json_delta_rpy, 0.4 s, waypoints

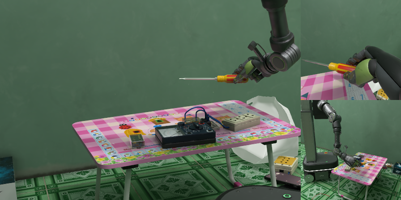R 333 -590 410, 74 5 -67, 23 -95 19, 19, tips 17 34 112, 27 69 114, 7 70 114, -12 47 56, -24 43 53. Camera -175 918 766, 47 -85 -26, -88 -47 -5

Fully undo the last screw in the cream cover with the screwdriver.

{"arm": {"position": {"x": -0.4, "y": 0.0, "z": 44.5}, "grip": 0.05, "thumb": {"thumb_x": 5.9, "thumb_y": 33.1, "thumb_z": -18.1}, "index": {"index_x": -2.7, "index_y": -18.0, "index_z": -4.5}, "middle": {"middle_x": -1.3, "middle_y": -17.3, "middle_z": -6.5}, "ring": {"ring_x": 0.0, "ring_y": 0.1, "ring_z": -0.3}, "little": {"little_x": 0.2, "little_y": 0.0, "little_z": 0.2}}}
